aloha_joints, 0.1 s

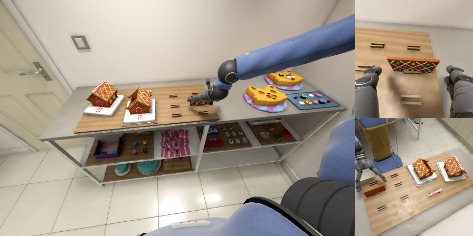R joints 124 55 -139 131 -51 -44 -109, 748 -363 95, 71 -11 -70, -15 -99 1, 152, tips 0 -92 177, 15 91 178, -15 90 178. Torso joints 657. Base. Camera 133 -28 614, 68 -18 -71, -26 -97 0
[2.157, 0.964, -2.425, 2.291, -0.882, -0.762, -1.896, 1.00, 0.000, -0.092, 0.177, 0.015, 0.091, 0.178, -0.015, 0.090, 0.178, 0.657, 0.000, 0.000, 0.000]

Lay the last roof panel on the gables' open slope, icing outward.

[2.073, 1.003, -2.352, 2.249, -0.853, -0.768, -1.982, 1.00, 0.000, -0.092, 0.177, 0.015, 0.091, 0.178, -0.015, 0.090, 0.178, 0.656, 0.000, 0.000, 0.000]
